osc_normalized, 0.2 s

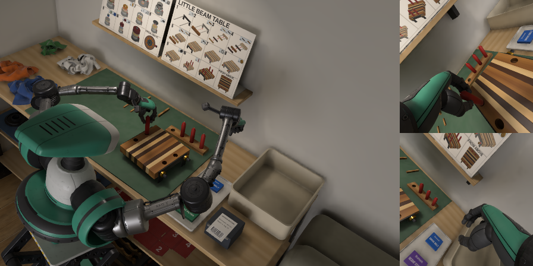R 658 -134 1140, 0 0 -100, 90 43 0, 26, tips 15 26 125, 24 68 126, 7 67 125, -10 40 66, -21 39 60. L 538 241 993, 5 1 -100, -98 19 -5, 13, tips 15 -31 124, 23 -60 125, 6 -59 126, -10 -43 55, -22 -42 50. Base. Camera -320 -886 2232, 55 50 -67, 76 -64 14

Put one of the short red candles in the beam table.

[0.000, 0.000, 0.000, 0.000, 0.000, 0.000, 0.45, 0.000, 0.000, 0.000, 0.000, 0.000, 0.000, 0.000, 0.000, 0.000, 0.000, 0.000, 0.000, 0.000, 0.000, 0.000, 0.001, 0.001, -0.025, 0.000, 0.000, 0.000, 1.00, 0.000, 0.000, 0.000, 0.000, 0.000, 0.000, 0.000, 0.000, 0.000, 0.000, 0.000, 0.000, 0.000, 0.000, 0.000, 0.000, 0.000, 0.000]
